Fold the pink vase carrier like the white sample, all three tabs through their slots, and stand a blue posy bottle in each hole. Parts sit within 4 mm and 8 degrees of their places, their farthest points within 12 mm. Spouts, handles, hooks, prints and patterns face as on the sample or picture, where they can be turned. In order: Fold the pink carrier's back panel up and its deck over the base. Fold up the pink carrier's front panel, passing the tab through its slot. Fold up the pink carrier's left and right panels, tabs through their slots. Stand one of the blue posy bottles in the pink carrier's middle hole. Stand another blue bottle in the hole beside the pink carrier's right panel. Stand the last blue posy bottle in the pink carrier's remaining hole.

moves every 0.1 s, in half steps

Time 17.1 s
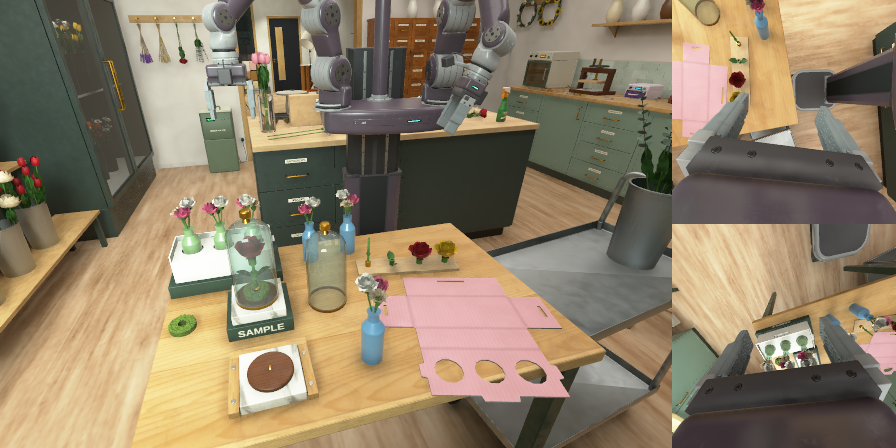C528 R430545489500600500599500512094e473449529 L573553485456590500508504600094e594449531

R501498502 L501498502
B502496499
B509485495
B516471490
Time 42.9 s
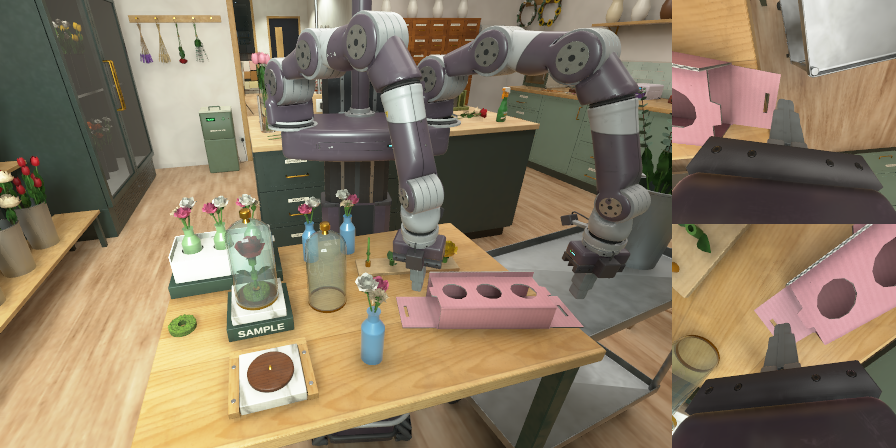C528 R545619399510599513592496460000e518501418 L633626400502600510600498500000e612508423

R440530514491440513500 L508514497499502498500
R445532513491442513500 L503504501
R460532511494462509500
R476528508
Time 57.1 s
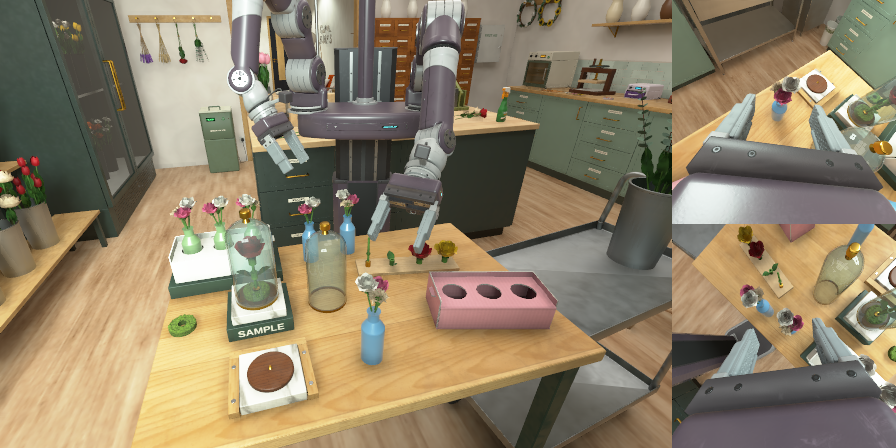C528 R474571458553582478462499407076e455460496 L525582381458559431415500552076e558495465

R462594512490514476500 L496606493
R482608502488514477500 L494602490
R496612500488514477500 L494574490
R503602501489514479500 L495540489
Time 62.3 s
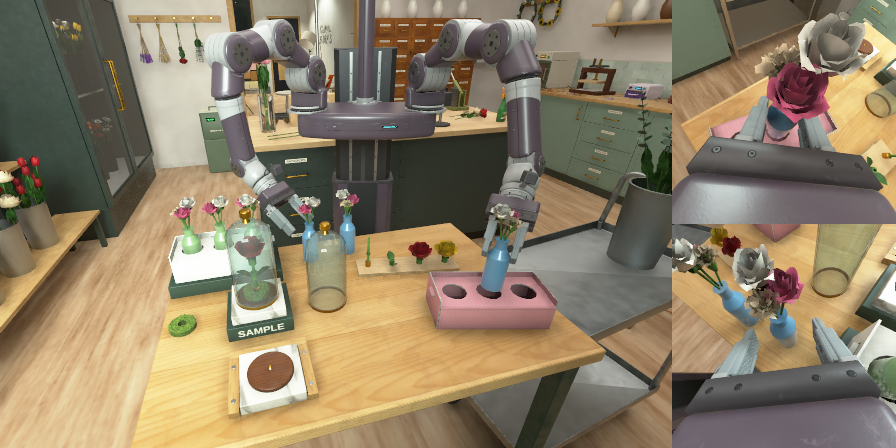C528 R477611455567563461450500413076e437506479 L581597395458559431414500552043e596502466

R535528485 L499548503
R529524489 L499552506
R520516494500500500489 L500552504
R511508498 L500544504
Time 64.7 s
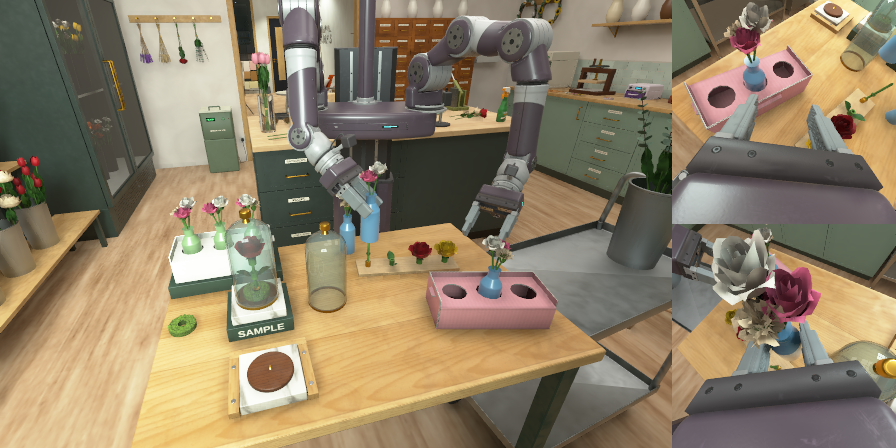C528 R522586426567563462450501414043e481484474 L584603423448559439424501565070e608501473

R589508442 L451494613502540499503
R588510440497502499500 L441496610501542502500
R588510438 L430498603501542502500
R586510437 L416498588502542499500
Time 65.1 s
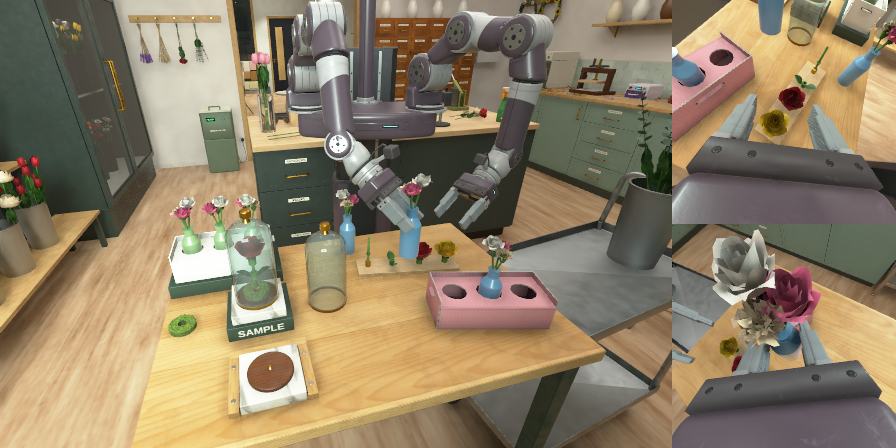C528 R546588411567563461449501414043e494492470 L570603449431560460450501587073e609499476

R586510437 L403496575502542499500
R583510441 L395498559502542499500
R575510446 L391498540502542499503
R554510462498502501500 L386498529502542499500
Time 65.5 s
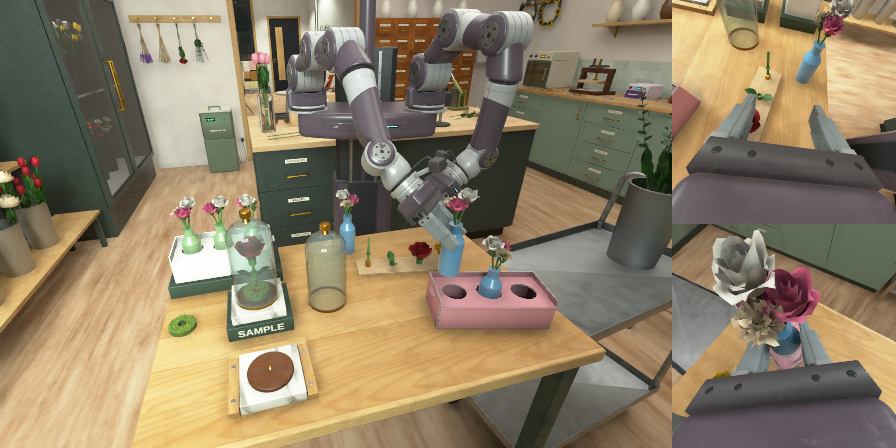C528 R564591399567563461449501414043e505504467 L547603459423562484479500598076e595498471

R530512476 L385498520500540500500
R511508488 L390498517500538500500
L401502515502534499500
L426508511500522500500
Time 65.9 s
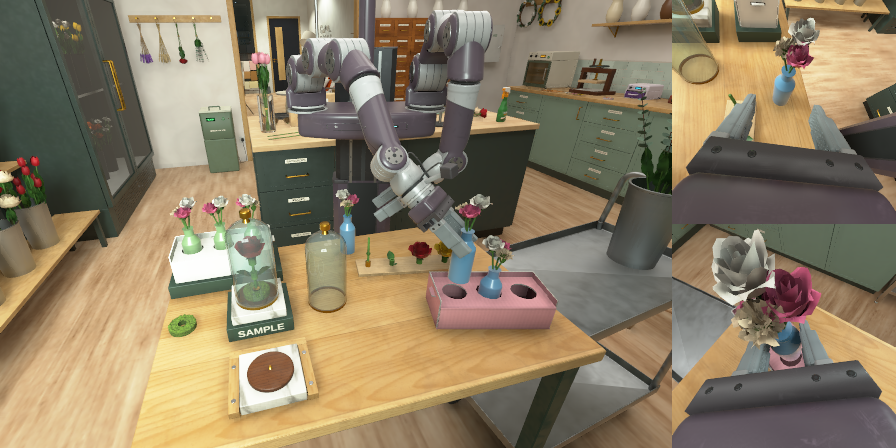C528 R567593396566563460449500414043e507510467 L524603462422563505506500600076e572498466

L454510505
L478508502
L492502503
R499498503
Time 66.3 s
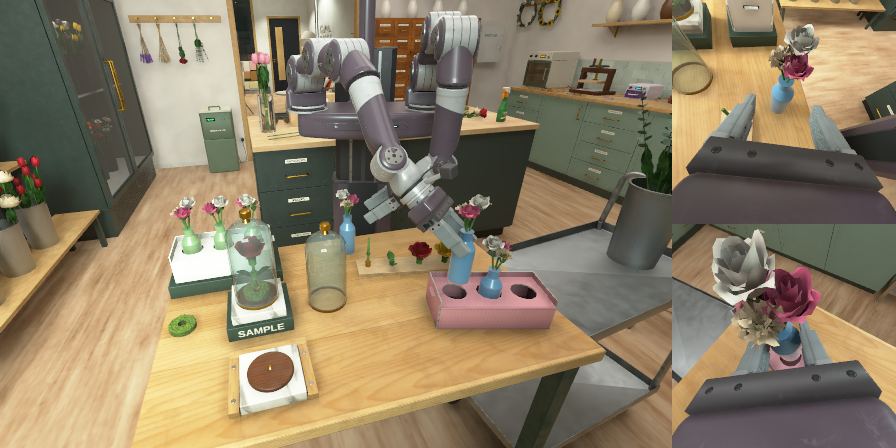C528 R567593396566563460449500414043e507510467 L520605463422562506507500600076e567500465

hold
hold
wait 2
R496496505
L497500502
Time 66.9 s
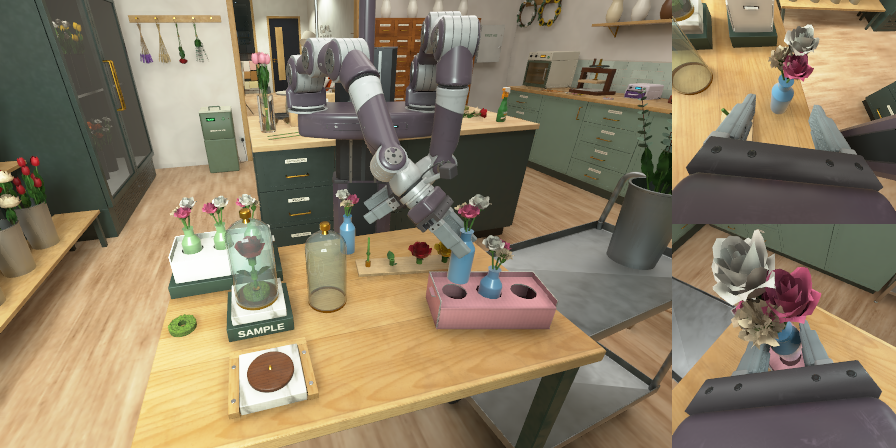C528 R567593396566563460448500414043e507510467 L520605462422562506507500600076e567500465

hold
hold
hold
R498506508
R497516511
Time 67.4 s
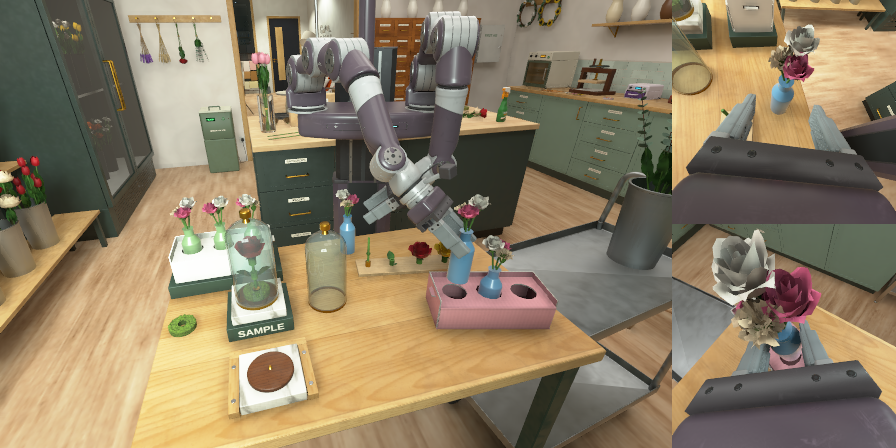C528 R567593397566563460449500414043e507510467 L520605462422562506507500600076e566500465

R498524508
R499530506 L497498502
R498540504 L489506502
R498546504 L479514504500500500496
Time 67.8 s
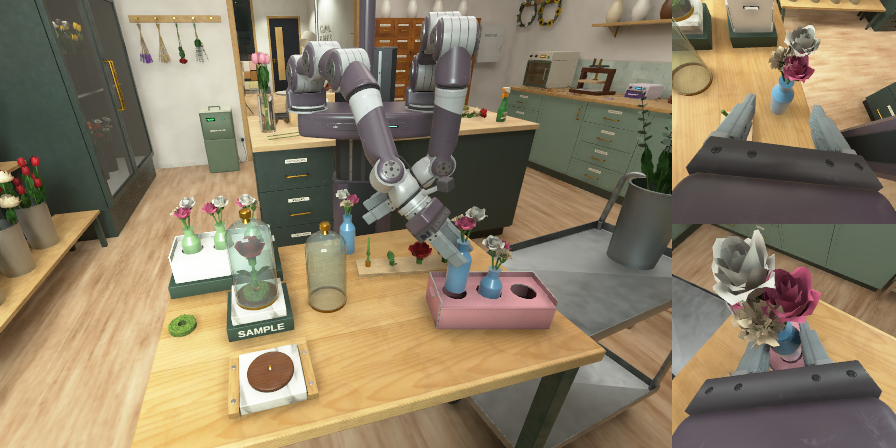C528 R567601397566563460449500414043e508516467 L519605462422562506507500600076e565501465

R498552504 L467524504
R498552504 L458530505500500500494
R497544502 L455532504
R497534502 L457532503
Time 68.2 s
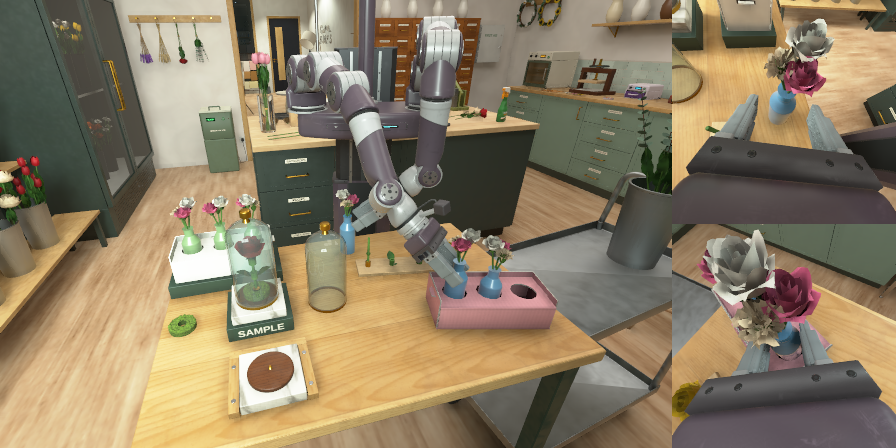C528 R567613398566563460449500414043e508528467 L510612463422562506508500600070e558507465

R499522503 L464526503
R499514503 L474518504499498498488
R499506503 L488508503
R498504504500500500512 L495502503500500500460
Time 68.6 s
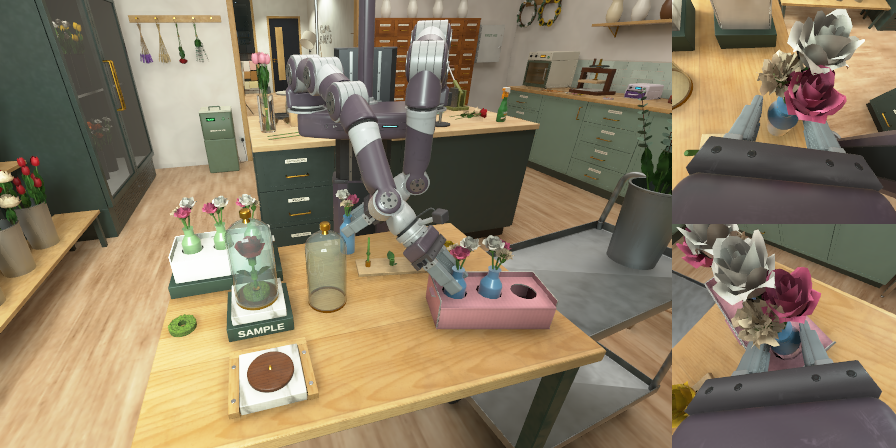C528 R567616397567563460449500414043e507532467 L504616463422562506507500600058e552512465

L500498500500500500460
L500498500500500500490
R501494502 L498498501500500500490
R498492504 L498496501498500501490
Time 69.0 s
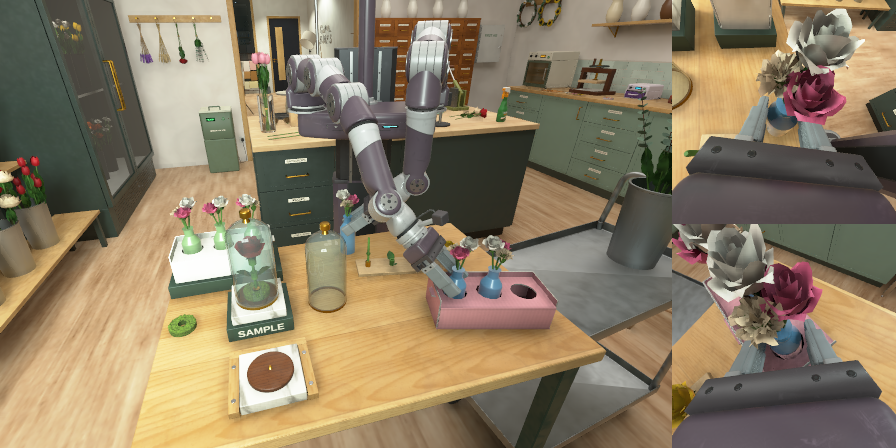C528 R567617397567563460449500414055e507533467 L504616463422562506507499600043e552512465

R493488507 L499492503
R484480512500502500507 L499484503500500500500
R470468524 L502472503
R456454532500500500508 L508458502
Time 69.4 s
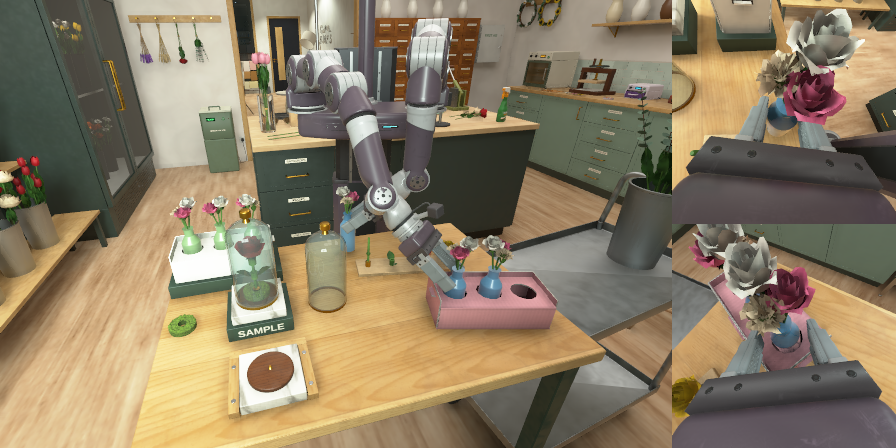C528 R563613400566563460448500415062e506525467 L505613463422562506507500600043e552509466

R449446535 L537444503500494500500
R442446536 L568436502500486500500
R437458532501498502500 L589438503501482502500
R435470524502498503500 L598444502501480502500
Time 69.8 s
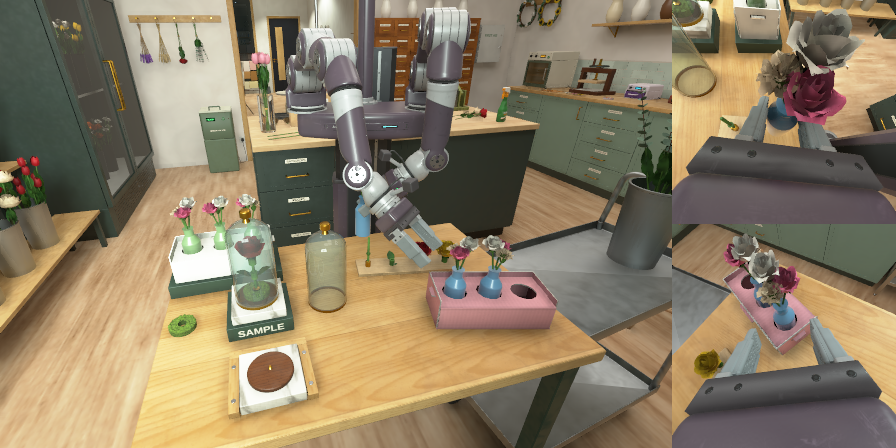C528 R550602406566563460448499414070e500508467 L518600463422562498498500600043e565496468

R433478518 L603448502500478500500
R437482516504500502500 L602448500500478500500
R460488511 L598446502500480500500
R485494507 L600446501500480500500
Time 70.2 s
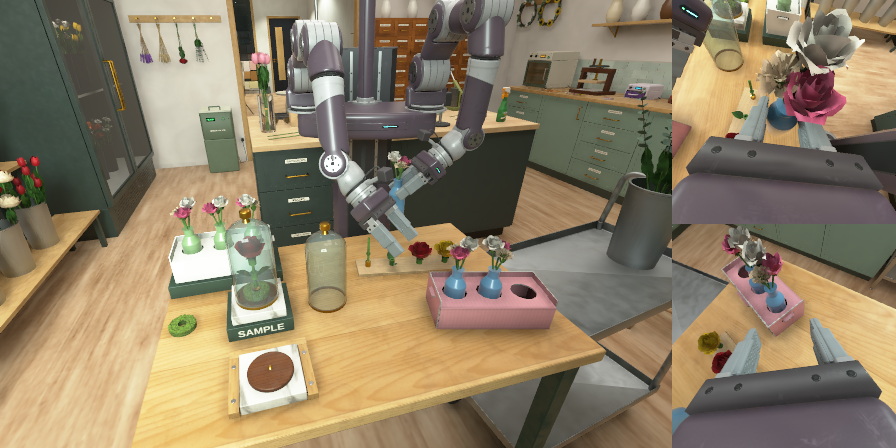C528 R538598409565565461448500415070e492502467 L541589463423562485481500598043e586484475

L604450496502478499500
L604454489502478499500
R498498501 L602462471500478500500
L598470453500478500500
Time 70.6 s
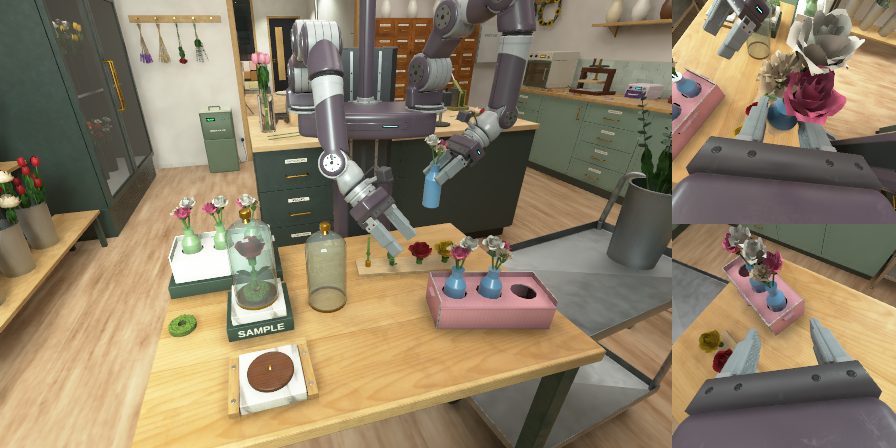C528 R538598409565565461448500414070e492502467 L565579460427562473465500594043e602475486

Re503494489 L589484430500478500500e520494513
L575498413499478498500
L561512401499478498500
L549520394499478498500
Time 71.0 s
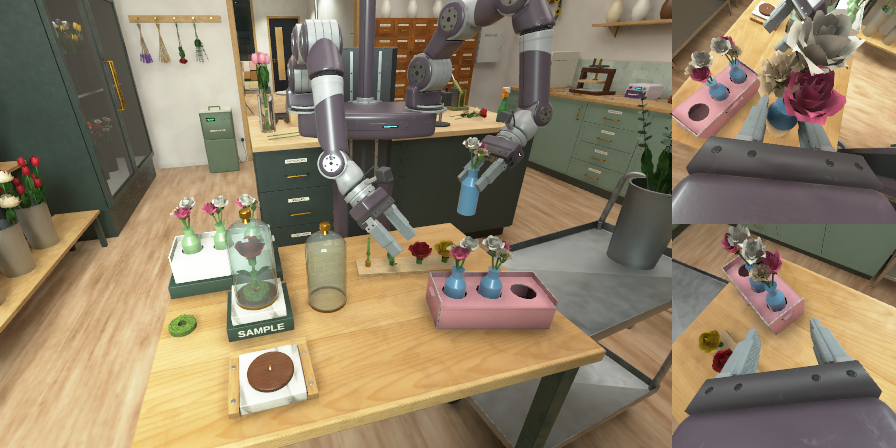C528 R538598409565565461448500414070e492501466 L580578445431562463452500588043e607478486

L543524391499476498500
L540526390499476498500
L537526390497476499500
L537526390497476499500
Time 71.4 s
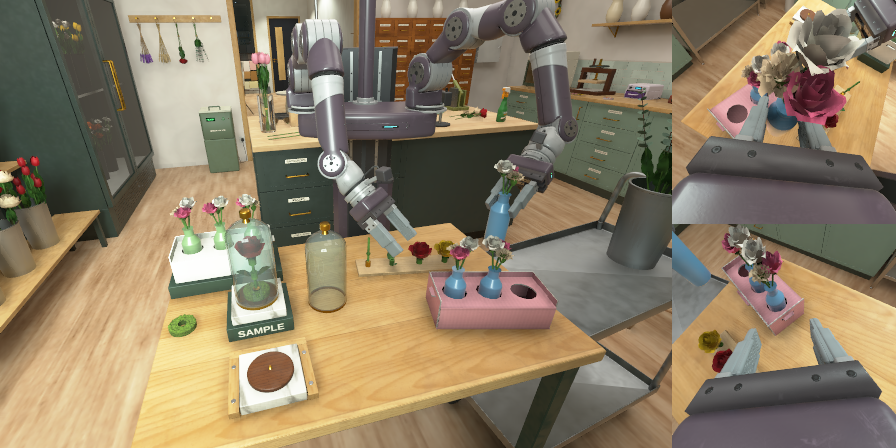C528 R538598409565565461448500414070e492501466 L591584417439562451437499578043e608489477

L536526395499476498500
L534524403499478498500
L524520429499486498500
L512516459497492499500
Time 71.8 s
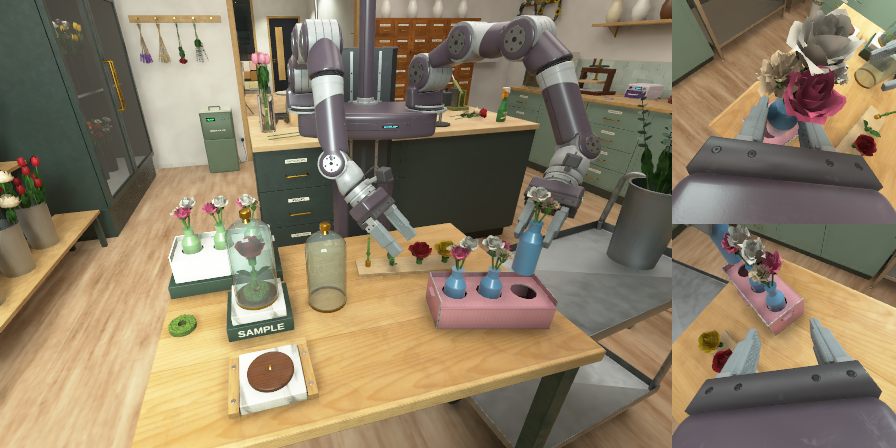C528 R538599409565565461448500414070e492501466 L598590397446563444427499569043e608501470

L505508482
L500502496499498498500
hold
hold
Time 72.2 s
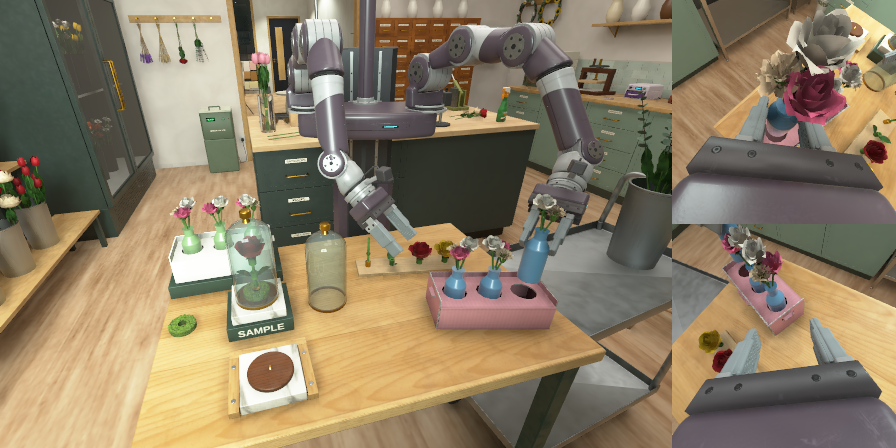C528 R538598409565565461448500414070e492500466 L599592394447562442426500567043e608504469

hold
L501506506
L504514510
L503524508
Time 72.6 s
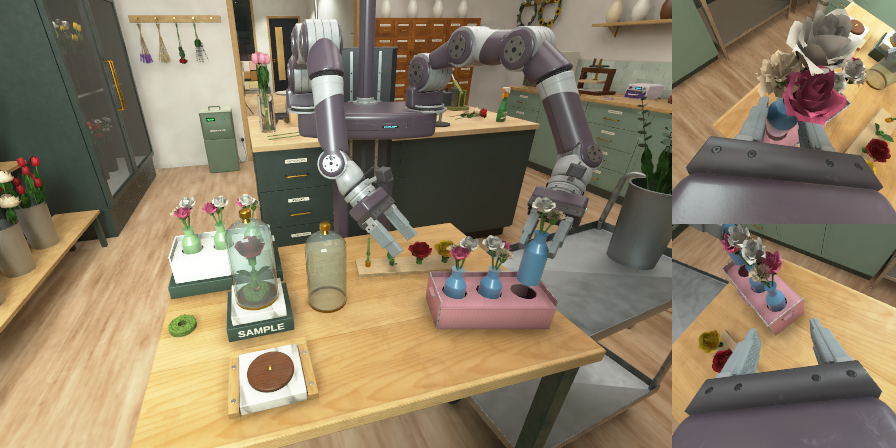C528 R538598409565565461448500414070e492501466 L599593395447562442426500567043e608505469

L500532504
L498540504
L498548504
L498552504
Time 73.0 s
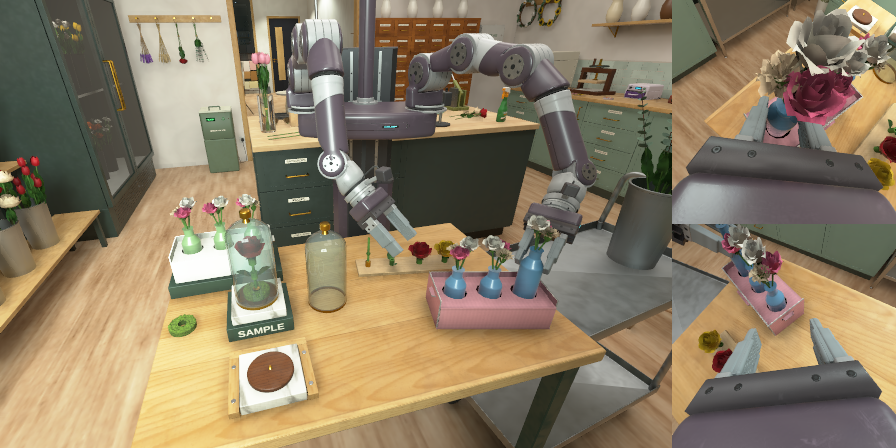C528 R538598409565565461448500414070e492501466 L599603395447562442426500567043e609514468

L498552504
L498544504
L498532504
L499520503
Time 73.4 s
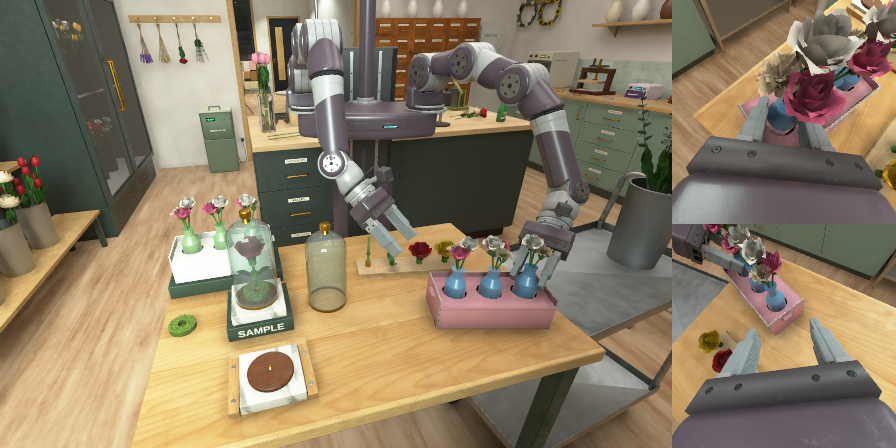C528 R538598409565565461448500414070e492501466 L599614395447562442426500567043e609524468

L499512503
L499506503
L498504504500500500512
hold
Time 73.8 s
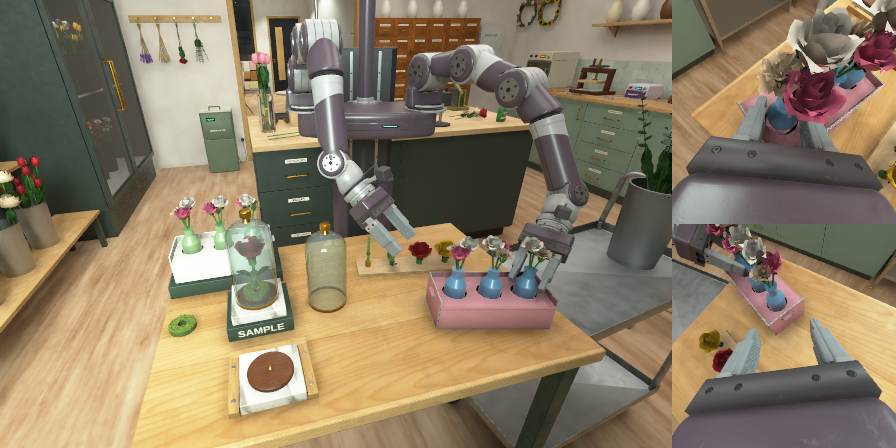C528 R538598409565565461448500414070e492501466 L599616396447562442426499567055e610526468

L497502502
L498494501
L498492504
L502488511
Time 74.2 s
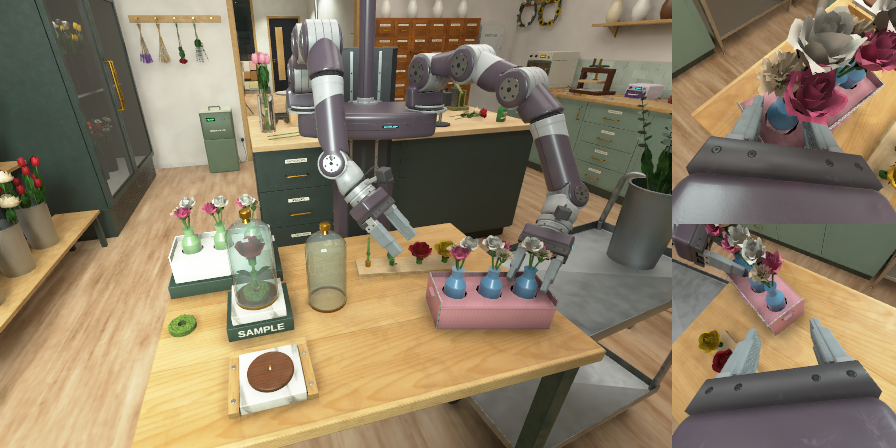C528 R538598409565565461448500414070e492501466 L599615396447562442426500567055e610526468

L508482516500500500507
L521468527
L533454538500500500508
L539446547
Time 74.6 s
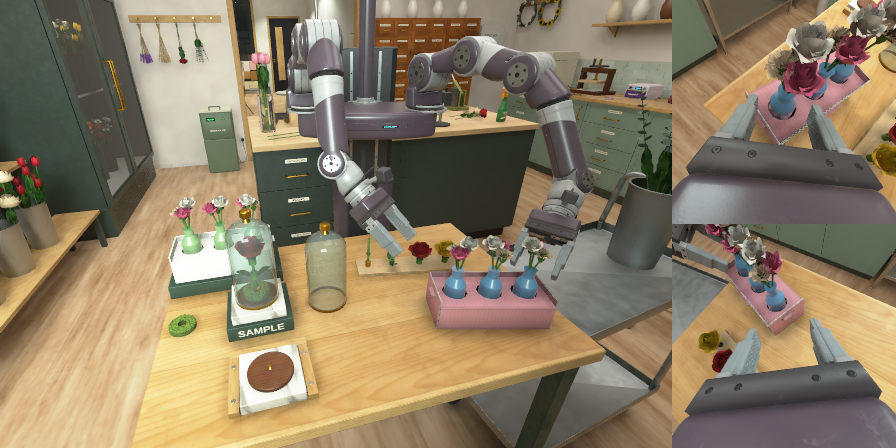C528 R538598409565565461448500414070e492501466 L605608402448562442426500567070e613518471

L538442549
L531442542
L524448530
L511466517
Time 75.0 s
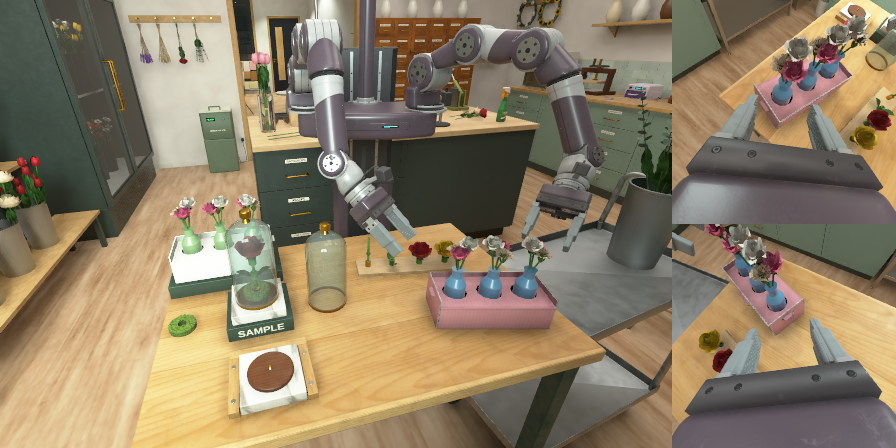C528 R538598409565565461448500414070e492501466 L612597410448562442425500567070e618506476

L501486506
hold
hold
hold
L498496504
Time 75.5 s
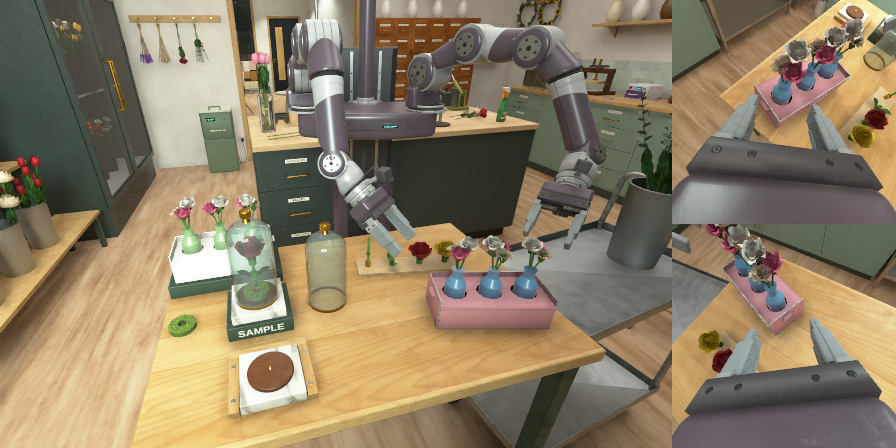C528 R538598409565565461448500414070e492501466 L613596410447562442426500567070e618505477

hold
hold
hold
hold
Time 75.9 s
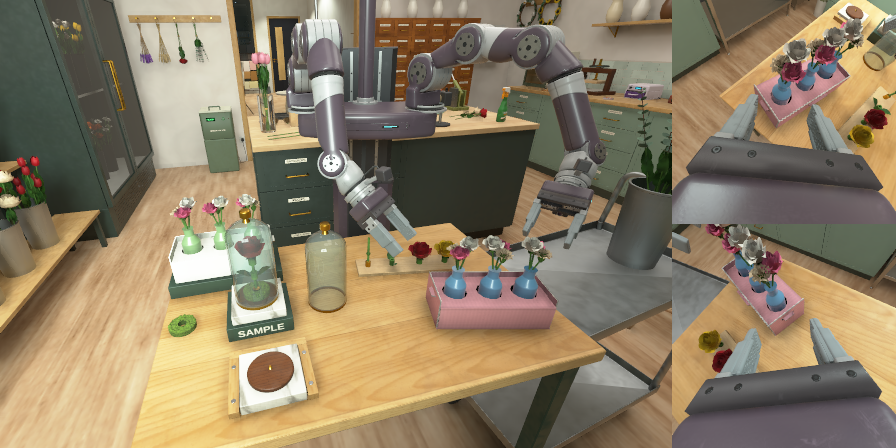C528 R538598409565565461448500414070e492501466 L612596410447562442426500567070e618505477

hold
hold
hold
hold
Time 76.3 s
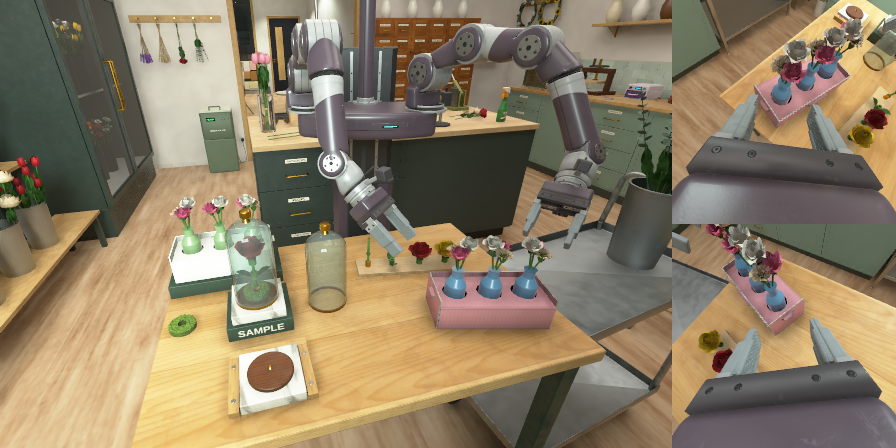C528 R538598409565565461448500414070e492501466 L612596410447562442426500567070e618505477

done
